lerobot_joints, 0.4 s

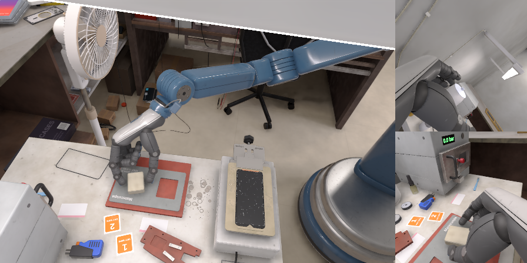R joints 26 49 5 71 51 -55 41, 842 -741 42, 45 42 -79, 68 -73 0, 33, tips 22 29 177, 22 105 178, 9 62 106, -14 57 93, -30 55 85. L joints 48 17 -16 105 69 -55 71, 790 -7 465, -5 -100 -2, -100 5 -5, 136, tips 21 15 175, 30 -148 177, 6 -149 178, -18 -150 173, -40 -147 146. Torso joints 298. Camera 1090 -385 727, -55 -36 -76, -59 81 5
{"right_j1.pos": 25.7, "right_j2.pos": 49.0, "right_j3.pos": 4.8, "right_j4.pos": 71.0, "right_j5.pos": 51.1, "right_j6.pos": -55.2, "right_j7.pos": 40.5, "right_grip.pos": 25, "right_thumb_x.pos": 21.6, "right_thumb_y.pos": 28.6, "right_thumb_z.pos": 176.8, "right_index_x.pos": 21.8, "right_index_y.pos": 104.7, "right_index_z.pos": 178.3, "right_middle_x.pos": 8.9, "right_middle_y.pos": 62.0, "right_middle_z.pos": 105.6, "right_ring_x.pos": -13.7, "right_ring_y.pos": 57.4, "right_ring_z.pos": 93.4, "right_little_x.pos": -30.4, "right_little_y.pos": 55.4, "right_little_z.pos": 84.5, "left_j1.pos": 47.6, "left_j2.pos": 17.1, "left_j3.pos": -16.0, "left_j4.pos": 105.0, "left_j5.pos": 68.7, "left_j6.pos": -55.4, "left_j7.pos": 70.7, "left_grip.pos": 100, "left_thumb_x.pos": 21.3, "left_thumb_y.pos": 15.4, "left_thumb_z.pos": 175.3, "left_index_x.pos": 29.9, "left_index_y.pos": -148.4, "left_index_z.pos": 177.0, "left_middle_x.pos": 5.6, "left_middle_y.pos": -149.0, "left_middle_z.pos": 177.9, "left_ring_x.pos": -17.8, "left_ring_y.pos": -149.9, "left_ring_z.pos": 172.6, "left_little_x.pos": -39.9, "left_little_y.pos": -147.0, "left_little_z.pos": 145.9, "t1.pos": 297.8}

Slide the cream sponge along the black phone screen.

{"right_j1.pos": 26.2, "right_j2.pos": 50.8, "right_j3.pos": 5.5, "right_j4.pos": 74.9, "right_j5.pos": 51.0, "right_j6.pos": -59.1, "right_j7.pos": 43.4, "right_grip.pos": 42, "right_thumb_x.pos": 21.5, "right_thumb_y.pos": 12.6, "right_thumb_z.pos": 176.8, "right_index_x.pos": 21.7, "right_index_y.pos": 120.3, "right_index_z.pos": 178.4, "right_middle_x.pos": 9.2, "right_middle_y.pos": 61.5, "right_middle_z.pos": 105.4, "right_ring_x.pos": -13.7, "right_ring_y.pos": 57.4, "right_ring_z.pos": 92.6, "right_little_x.pos": -30.1, "right_little_y.pos": 55.4, "right_little_z.pos": 84.4, "left_j1.pos": 47.6, "left_j2.pos": 17.2, "left_j3.pos": -16.0, "left_j4.pos": 105.1, "left_j5.pos": 68.8, "left_j6.pos": -55.4, "left_j7.pos": 70.7, "left_grip.pos": 100, "left_thumb_x.pos": 21.3, "left_thumb_y.pos": 15.4, "left_thumb_z.pos": 175.3, "left_index_x.pos": 29.9, "left_index_y.pos": -148.4, "left_index_z.pos": 177.0, "left_middle_x.pos": 5.6, "left_middle_y.pos": -149.0, "left_middle_z.pos": 177.9, "left_ring_x.pos": -17.8, "left_ring_y.pos": -149.9, "left_ring_z.pos": 172.6, "left_little_x.pos": -39.9, "left_little_y.pos": -147.0, "left_little_z.pos": 145.9, "t1.pos": 297.9}
